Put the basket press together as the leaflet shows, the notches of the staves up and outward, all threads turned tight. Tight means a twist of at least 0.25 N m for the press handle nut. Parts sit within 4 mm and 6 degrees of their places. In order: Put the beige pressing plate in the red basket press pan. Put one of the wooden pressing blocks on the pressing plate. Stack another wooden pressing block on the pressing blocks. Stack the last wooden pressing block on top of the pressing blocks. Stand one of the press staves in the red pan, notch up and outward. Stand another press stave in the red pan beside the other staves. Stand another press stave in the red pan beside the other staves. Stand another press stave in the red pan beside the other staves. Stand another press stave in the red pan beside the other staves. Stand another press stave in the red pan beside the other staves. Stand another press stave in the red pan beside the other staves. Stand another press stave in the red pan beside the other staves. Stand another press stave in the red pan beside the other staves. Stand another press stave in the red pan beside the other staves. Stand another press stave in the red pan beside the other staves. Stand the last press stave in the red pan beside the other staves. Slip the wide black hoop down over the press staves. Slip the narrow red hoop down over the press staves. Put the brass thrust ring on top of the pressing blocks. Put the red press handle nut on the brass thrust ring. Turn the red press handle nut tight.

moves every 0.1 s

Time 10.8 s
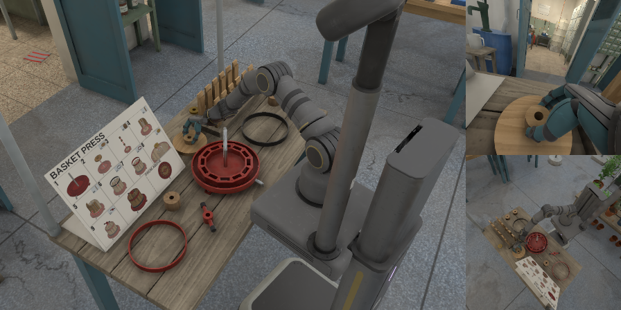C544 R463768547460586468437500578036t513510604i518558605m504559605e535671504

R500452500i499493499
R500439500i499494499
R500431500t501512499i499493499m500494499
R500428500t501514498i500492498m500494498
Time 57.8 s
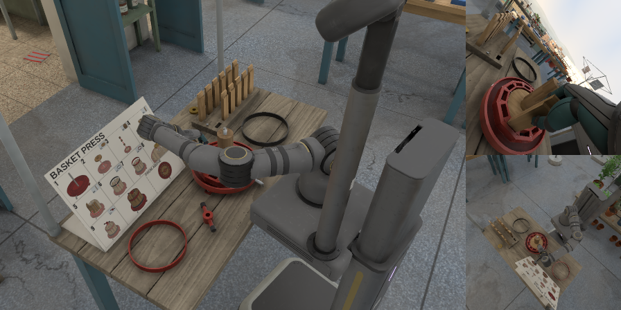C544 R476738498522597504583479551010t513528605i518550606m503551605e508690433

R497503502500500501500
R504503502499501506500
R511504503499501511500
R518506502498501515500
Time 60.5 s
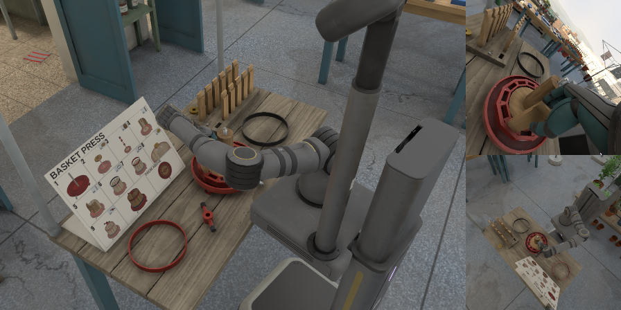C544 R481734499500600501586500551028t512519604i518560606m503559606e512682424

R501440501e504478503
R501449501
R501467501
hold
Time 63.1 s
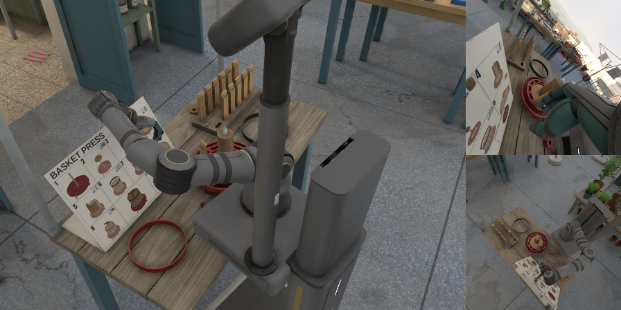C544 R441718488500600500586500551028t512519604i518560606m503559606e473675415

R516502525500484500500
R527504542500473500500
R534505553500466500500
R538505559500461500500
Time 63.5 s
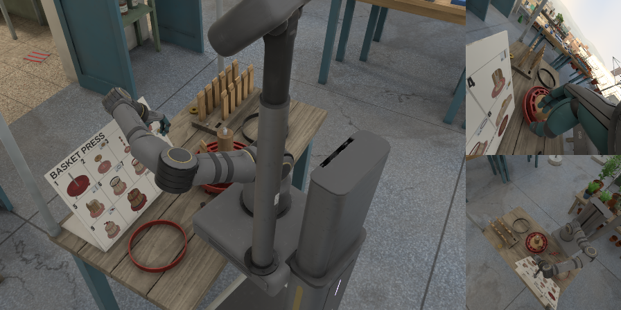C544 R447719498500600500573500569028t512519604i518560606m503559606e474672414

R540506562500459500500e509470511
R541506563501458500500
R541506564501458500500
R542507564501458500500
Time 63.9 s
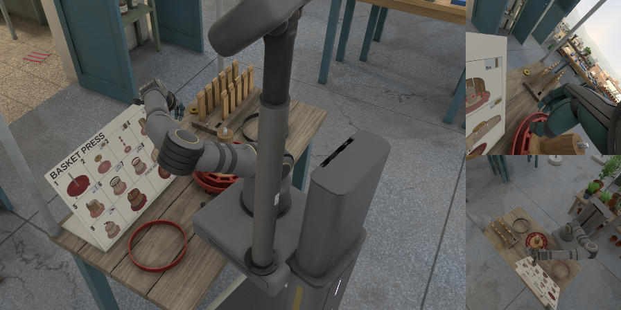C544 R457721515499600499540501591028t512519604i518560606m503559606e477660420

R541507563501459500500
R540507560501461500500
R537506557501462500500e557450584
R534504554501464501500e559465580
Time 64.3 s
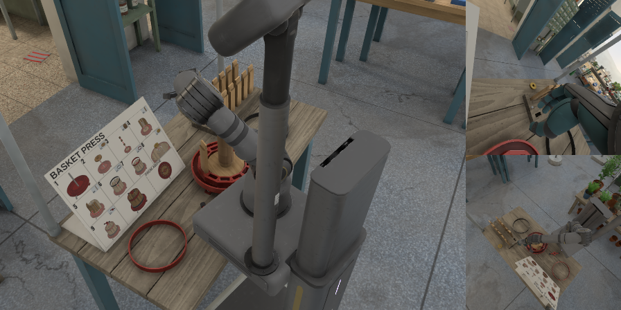C544 R471725536501600498492502600028t512519604i518560606m503559606e490641443

R532501553501466501500e553481572
R532500552501467501500e545494564
R534500555502465501500e535507563
R536502559501462502500
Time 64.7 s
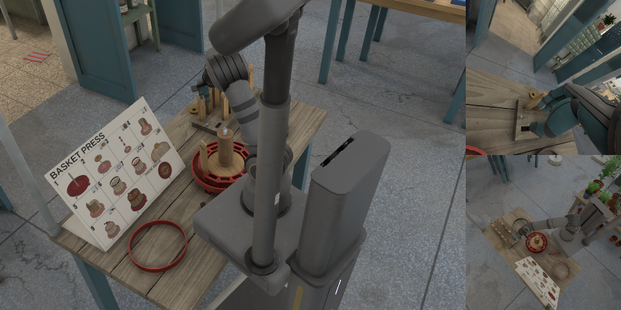C544 R481726552502600498456502590028t512519604i518560606m503559606e504637465

R538504563501459502500
R538507562501459502500
R534519552501465502500
R527532540501473501500t501501500i499499500
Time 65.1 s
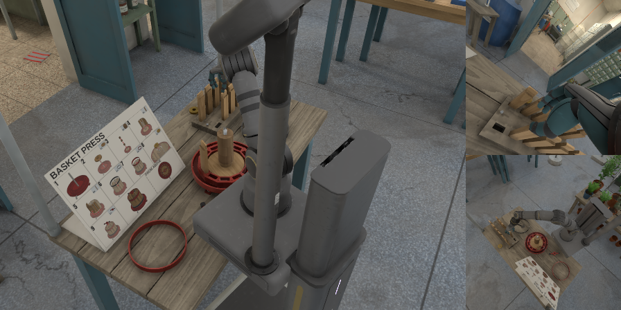C544 R493728572501600500423501563028t512519604i518560606m503559606e511649487

R517546524500483501500
R508553512
R503550503
R501541500
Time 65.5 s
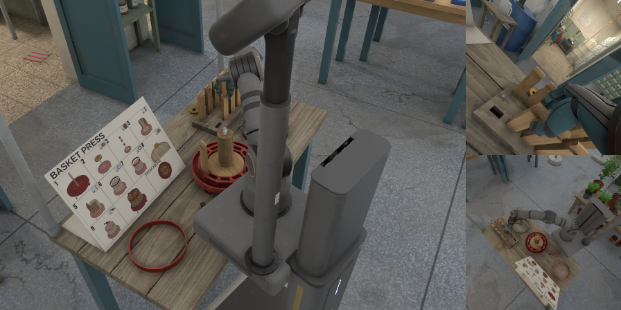C544 R497743578500600499414500551026t513520604i517559606m503559606e515662498

R500526499
hold
R500504500
R500501500
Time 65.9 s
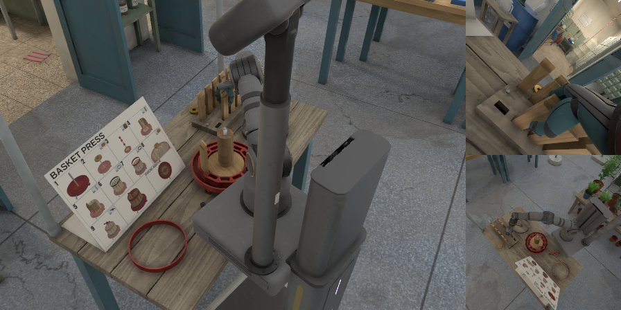C544 R497750578500600500414500551026t513520604i517559606m503559606e515665499

hold
hold
Rt500504500i500494500m500494500
hold
Rt500504500i500493500m500494500
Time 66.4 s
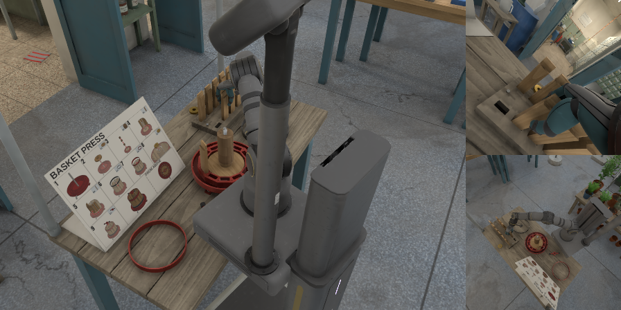C544 R497750578500600500414500551020t513523604i517555606m503555606e515665499

Rt500504500i500493499m500494499
Rt500504500i500493499m500494499
Rt500504500i500494500m500495500
Rt500499500i501500500m500496500
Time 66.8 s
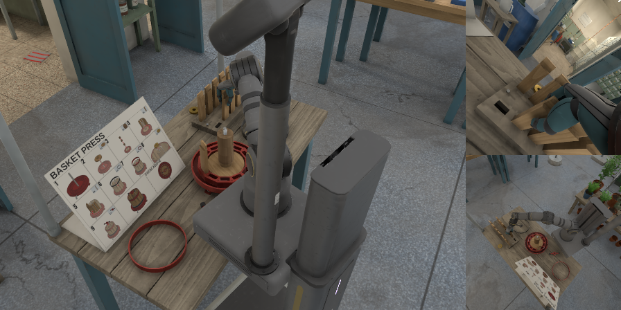C544 R497750578500600500414500551011t513525605i517549605m503549605e515665499

Rt500502499i500499499m500501500
Rt500505498i500498498m500500499
hold
R500492500t500505499i500497499
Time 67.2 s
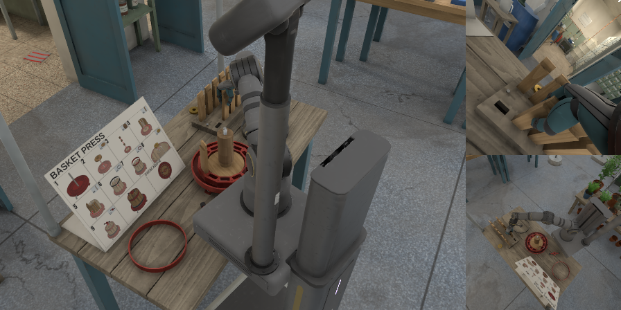C544 R497750578500600500414500551010t513526604i518548605m503549605e515665499

R500479500m500498500
R499464497501503500500e494479487
R496452492501509500500
R490454481502520501500
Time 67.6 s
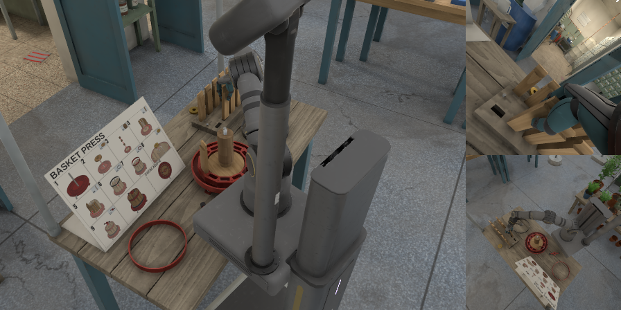C544 R497743578500600500415500552010t513526604i518548605m503549606e514659496

R483466469503534501500
R478482457504545501500
R475492449504552501500
R478497450504551500500
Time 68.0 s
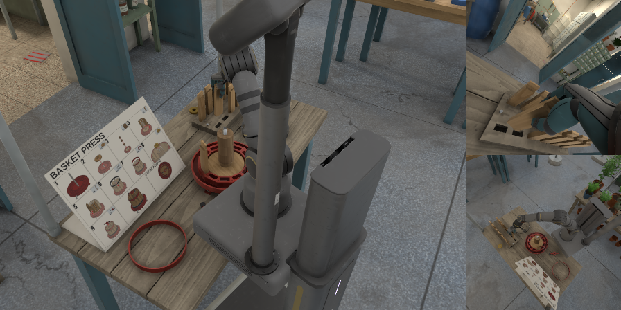C544 R491733566499600504445496583010t513526604i518548605m503549606e509643479

R481499456503544500500
R484499465503537499500
R485499470503533499500e429523441
R483497468503535498500e414548427
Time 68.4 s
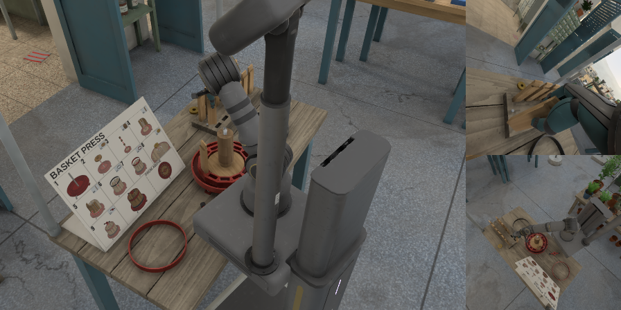C544 R485733553502600506487494599010t513526604i518548605m503549606e495641462

R479493464504540498500e415571417
R475491459505546497500e425591414
R473489455506551495500e445600425
R473491452505554494500
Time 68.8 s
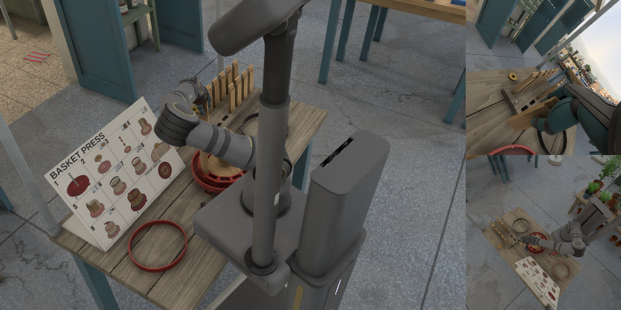C544 R480732542506600507526492596010t513526604i518548605m503549606e471664437

R474493451504556493500
R477496450503557493500
R481498451502557493500
R490500454501557493500
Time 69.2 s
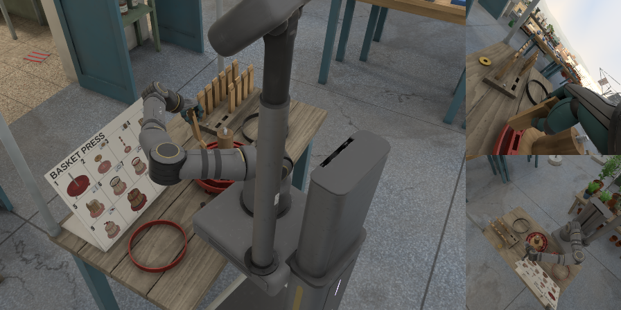C544 R471730525516599504579485559010t513526604i518548605m503549606e465684430

R502502459499556493500e494518529
R510509467498548494500
R513518478498536495500
R511520487498522497500
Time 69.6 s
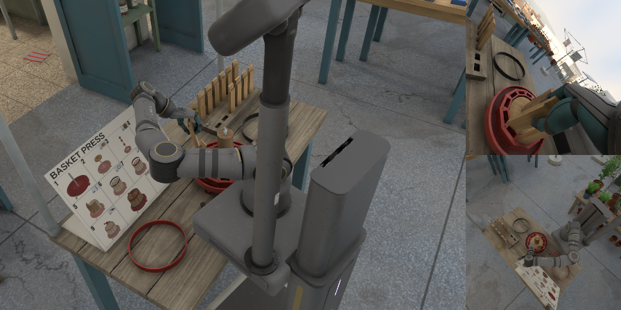C544 R472732513521598494597480510010t513526604i518548605m503549606e464689437

R507515494
hold
R501502500
hold
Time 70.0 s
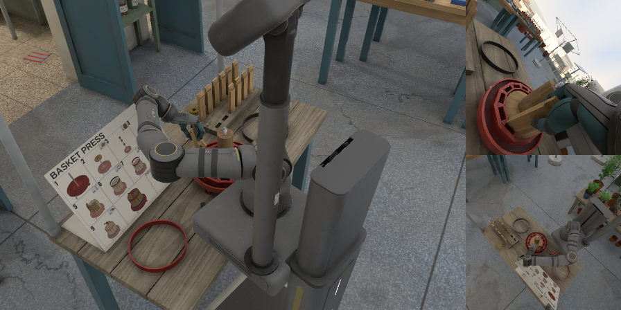C544 R474736511522597491598478501010t513526604i518548605m503549606e464691439

hold
R502501499498501500500
R503502497497501501500t501504499m500498498
R503504497
R502505498
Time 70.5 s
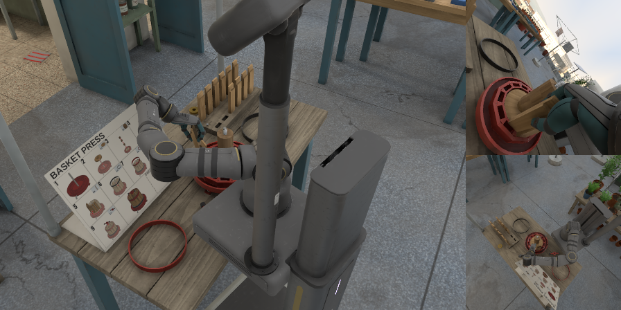C544 R474736511521597489598479500010t513526604i518548605m503548605e464691439

R500505500
R499505502
R498504504
R498503504
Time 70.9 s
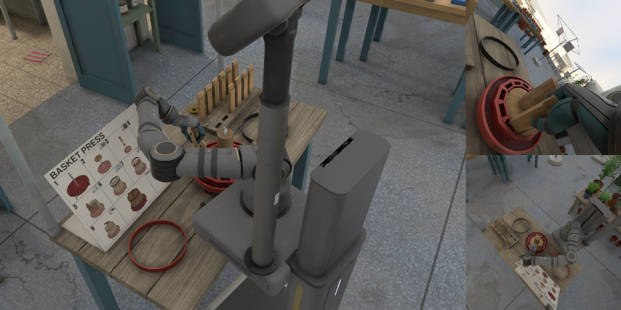C544 R474738511521597488598479500010t514526604i518548605m503548604e464691439

R497502504
R498502503
R504503500502501505500
R511504497504501510500
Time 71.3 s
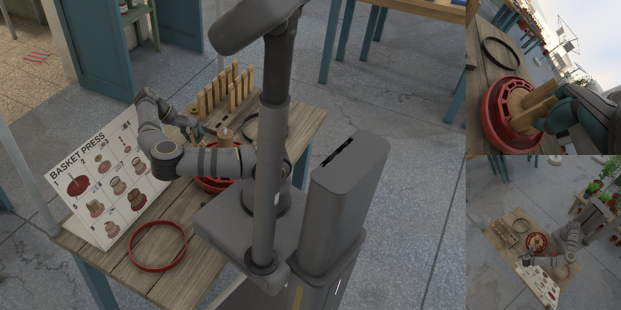C544 R473739511520597489598480500010t514526604i518548605m503548604e464692440

R516506494506501515500
R518508493507501516500
R514509494506500513500e503495478
R510509496504500509500e502499486
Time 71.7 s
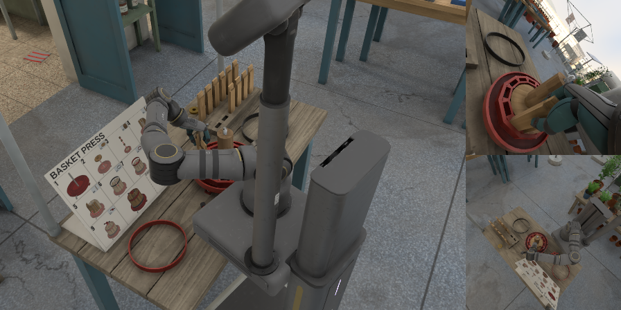C544 R478741510504600495600496498010t514526604i518548605m503548604e464688433

R505507498e501503492
R503505500
hold
hold
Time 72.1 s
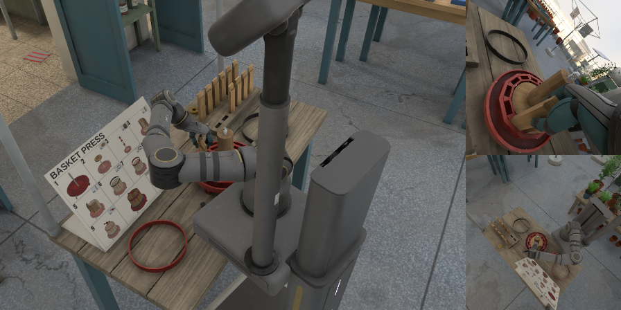C544 R479743509500600497600500498010t514526604i518548605m503548604e465689431

hold
R500500501
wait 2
Rt500502500i500498500m500499500
Rt501500500i500500501m500499500
Rt500499500i500501500m500501500
Rt500498500i500502500m500502500
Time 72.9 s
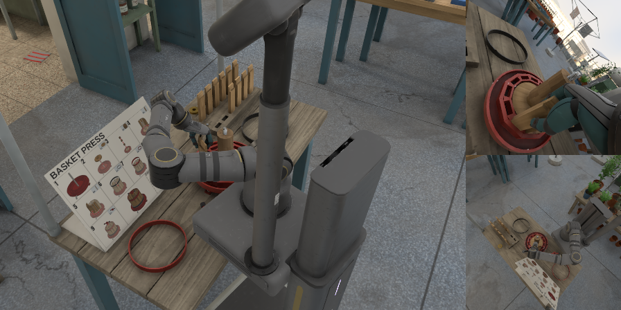C544 R479744509500600497600500498012t514524605i518549606m503549605e465689431

Rt500498500i500503499m500503500
Rt500497500i500503500m500503500
Rt500496500i500508500m500507500
Rt499497500m500507500
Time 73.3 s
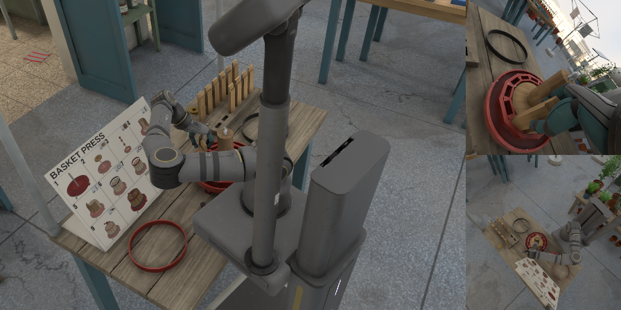C544 R479744509500600497600500498021t513521605i518555605m503554605e465689431

hold
hold
Ri500501500m500501501
hold
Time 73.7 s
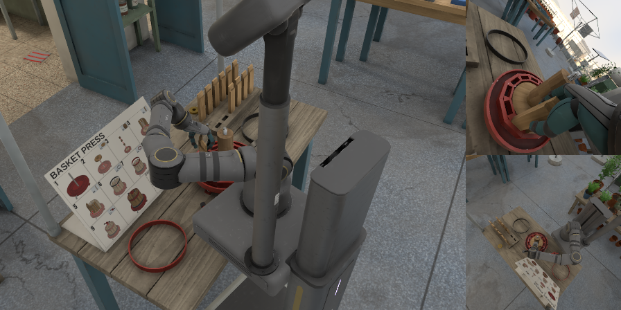C544 R479744509500600497600500498026t513520605i518558605m503558605e465689431

R501492500t500499500i500501500m500501500
R501479500501500500500i500501500
R500461500502500500500
R500445500503500500500
